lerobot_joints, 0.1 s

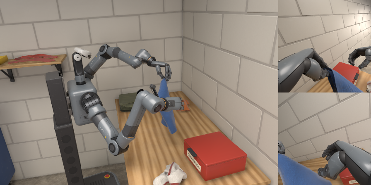R joints 14 49 56 110 85 -98 49, 461 -496 348, 37 78 -50, 91 -41 3, 36, tips 17 20 124, 26 73 125, 6 73 125, -15 73 121. L joints 137 24 -97 81 102 -25 71, 514 -331 429, 3 -52 -85, -76 54 -35, 0, tips 16 -37 124, 24 -51 125, 6 -52 126, -13 -47 121. Torso joints 567. Base. Camera -80 -1425 844, 33 87 -37, 92 -38 -6
{"right_j1.pos": 13.8, "right_j2.pos": 48.8, "right_j3.pos": 55.8, "right_j4.pos": 109.9, "right_j5.pos": 85.0, "right_j6.pos": -98.1, "right_j7.pos": 48.9, "right_grip.pos": 38, "right_thumb_x.pos": 17.2, "right_thumb_y.pos": 20.4, "right_thumb_z.pos": 123.6, "right_index_x.pos": 25.9, "right_index_y.pos": 73.1, "right_index_z.pos": 124.6, "right_middle_x.pos": 5.6, "right_middle_y.pos": 73.4, "right_middle_z.pos": 124.9, "right_ring_x.pos": -14.9, "right_ring_y.pos": 73.1, "right_ring_z.pos": 120.8, "left_j1.pos": 137.4, "left_j2.pos": 23.7, "left_j3.pos": -96.6, "left_j4.pos": 80.9, "left_j5.pos": 101.7, "left_j6.pos": -24.5, "left_j7.pos": 70.8, "left_grip.pos": 0, "left_thumb_x.pos": 16.0, "left_thumb_y.pos": -36.5, "left_thumb_z.pos": 124.1, "left_index_x.pos": 23.8, "left_index_y.pos": -50.8, "left_index_z.pos": 125.0, "left_middle_x.pos": 5.6, "left_middle_y.pos": -51.7, "left_middle_z.pos": 125.7, "left_ring_x.pos": -12.6, "left_ring_y.pos": -47.4, "left_ring_z.pos": 121.3, "t1.pos": 566.7, "forward.pos": 0.0, "left.pos": 0.0, "turn_left.pos": 0.0}

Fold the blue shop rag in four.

{"right_j1.pos": 13.0, "right_j2.pos": 45.6, "right_j3.pos": 57.8, "right_j4.pos": 110.2, "right_j5.pos": 85.9, "right_j6.pos": -97.6, "right_j7.pos": 50.0, "right_grip.pos": 38, "right_thumb_x.pos": 17.2, "right_thumb_y.pos": 19.8, "right_thumb_z.pos": 124.0, "right_index_x.pos": 26.0, "right_index_y.pos": 73.0, "right_index_z.pos": 124.7, "right_middle_x.pos": 5.6, "right_middle_y.pos": 74.0, "right_middle_z.pos": 124.9, "right_ring_x.pos": -14.5, "right_ring_y.pos": 73.1, "right_ring_z.pos": 120.7, "left_j1.pos": 136.6, "left_j2.pos": 23.2, "left_j3.pos": -94.7, "left_j4.pos": 79.3, "left_j5.pos": 103.6, "left_j6.pos": -26.6, "left_j7.pos": 68.4, "left_grip.pos": 0, "left_thumb_x.pos": 22.9, "left_thumb_y.pos": -79.2, "left_thumb_z.pos": 100.5, "left_index_x.pos": 21.8, "left_index_y.pos": -24.8, "left_index_z.pos": 112.0, "left_middle_x.pos": 5.6, "left_middle_y.pos": -37.2, "left_middle_z.pos": 117.6, "left_ring_x.pos": -13.1, "left_ring_y.pos": -48.1, "left_ring_z.pos": 121.1, "t1.pos": 566.7, "forward.pos": 0.0, "left.pos": 0.0, "turn_left.pos": 0.0}
